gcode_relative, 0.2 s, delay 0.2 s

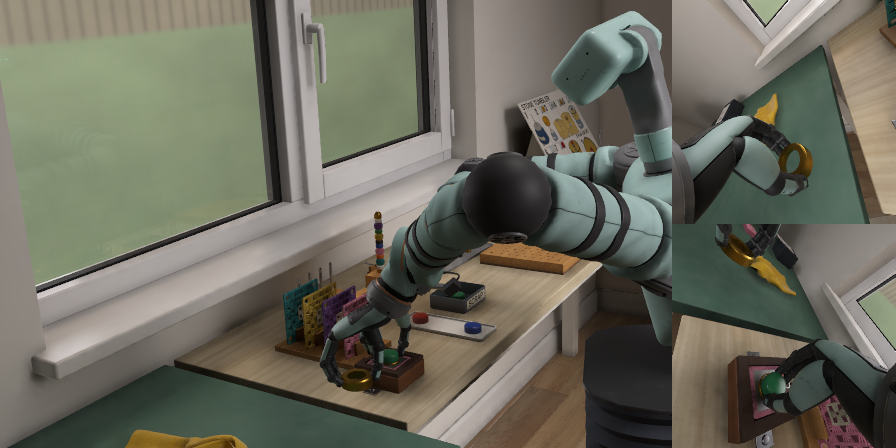R 527 73 49, 0 0 -100, 90 44 0, 24, tips 13 19 105, 18 57 106, 3 55 105. L 524 264 98, 0 0 -100, -95 -30 0, 39, tips 13 -12 105, 18 -64 105, 3 -62 106. Base. Camera 188 1308 622, 31 -91 -26, -95 -30 -7

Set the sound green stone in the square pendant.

T1 G91 G1 X-1.0 Y0.4 Z0.1 A0.0 B0.0 C0.0 S9.2
T2 G91 G1 X0.0 Y0.0 Z0.0 A0.0 B0.0 C0.0 S24.3
